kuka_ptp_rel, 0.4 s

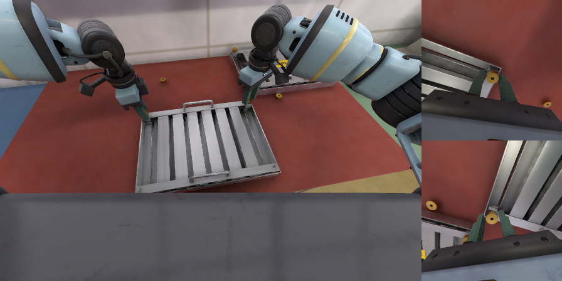R joints 114 27 -82 85 85 -96 -164, 569 -137 61, 0 0 -100, -66 75 0, 32. L joints 142 42 -120 105 -77 72 165, 507 223 57, 0 -1 -100, 95 32 0, 32. Torso joints 383. Base. Head 0 60. Camera 190 0 418, 50 0 -87, 0 -100 0

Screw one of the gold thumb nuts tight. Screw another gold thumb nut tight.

R: PTP_REL {A1 0.01, A2 0.02, A3 0.03, A4 0.07, A5 -0.04, A6 -0.03, A7 -0.25}
R: GRIP(15.5)
L: PTP_REL {A1 -0.02, A2 0.03, A3 0.03, A4 -0.04, A5 -0.02, A6 0.01, A7 0.57}
L: GRIP(15.9)
